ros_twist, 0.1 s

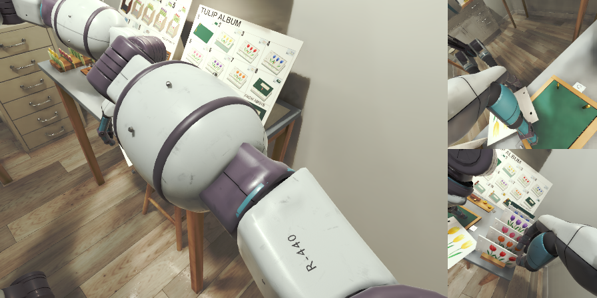R 613 -31 145, 2 1 -100, 99 14 2, 14, tips 21 41 153, 34 75 155, 9 76 154. L 582 222 26, 23 4 -97, 96 -16 23, 119, tips 22 14 152, 30 -130 154, 6 -130 154. Base. Camera 369 -446 578, 48 54 -69, 78 -62 6

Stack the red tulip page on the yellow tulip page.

right_twist: {linear: {x: 0.000, y: 0.000, z: 0.000}, angular: {x: 0.00, y: 0.00, z: 0.00}}
right_gripper: {position: 0.014}
right_thumb: {thumb_x: 0.000, thumb_y: 0.000, thumb_z: 0.000}
right_index: {index_x: 0.000, index_y: 0.000, index_z: 0.000}
right_middle: {middle_x: 0.000, middle_y: 0.000, middle_z: 0.000}
left_twist: {linear: {x: 0.004, y: 0.003, z: -0.010}, angular: {x: 0.00, y: 0.00, z: 0.00}}
left_gripper: {position: 0.119}
left_thumb: {thumb_x: 0.000, thumb_y: 0.000, thumb_z: 0.000}
left_index: {index_x: 0.000, index_y: 0.000, index_z: 0.000}
left_middle: {middle_x: 0.000, middle_y: 0.000, middle_z: 0.000}
cmd_vel: {linear: {x: 0.000, y: 0.000}, angular: {z: 0.00}}
